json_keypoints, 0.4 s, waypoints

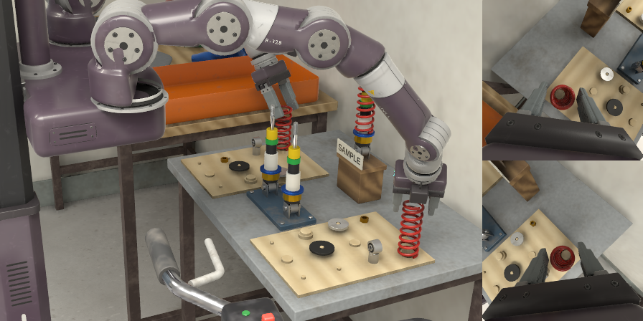R 608 -285 112, 28 42 -86, 83 -56 -1, 58. L 606 278 113, 25 -44 -86, -87 -49 -1, 58. Base. Camera -260 -1369 840, 37 82 -43, 91 -40 1
{"right": {"points": [574.6, -335.2, 216.2, 575.8, -263.1, 112.7, 640.3, -306.8, 112.2]}, "left": {"points": [575.3, 330.7, 216.6, 571.9, 259.1, 112.8, 639.8, 297.3, 113.4]}, "base": [0.0, 0.0, 0.000]}

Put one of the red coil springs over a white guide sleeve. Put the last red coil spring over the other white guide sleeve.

{"right": {"points": [574.8, -335.9, 195.4, 576.1, -263.4, 92.2, 640.7, -306.9, 91.8]}, "left": {"points": [575.0, 331.3, 195.8, 572.2, 259.8, 91.9, 640.0, 298.2, 92.9]}, "base": [0.0, 0.1, 0.000]}
